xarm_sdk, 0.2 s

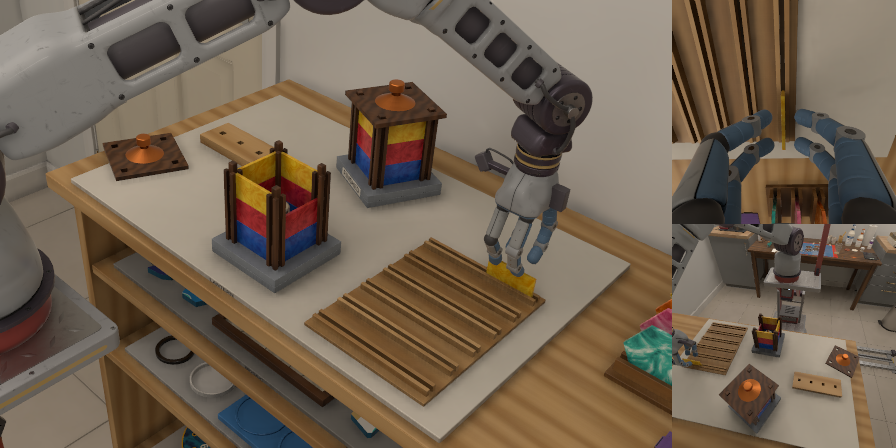R 839 -316 938, 0 0 -100, 100 0 0, 24, tips 19 -20 147, 18 20 147, -18 20 147, -18 -20 147. Camera -44 -733 1624, 62 54 -57, 68 -73 5
arm.set_servo_cartesian([838.9, -316.2, 937.8, -179.9, -0.2, 90.2])
arm.set_gripper_position(165)
arm.move_thumb(18.9, -20.3, 146.8)
arm.move_index(18.4, 20.1, 147.0)
arm.move_middle(-18.4, 19.8, 146.6)
arm.move_ring(-18.4, -20.0, 146.7)

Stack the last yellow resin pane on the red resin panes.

arm.set_servo_cartesian([838.9, -316.2, 923.8, -179.9, -0.2, 90.2])
arm.set_gripper_position(91)
arm.move_thumb(18.9, -14.7, 146.8)
arm.move_index(18.4, 14.7, 147.0)
arm.move_middle(-18.4, 15.1, 146.6)
arm.move_ring(-18.4, -15.3, 146.7)
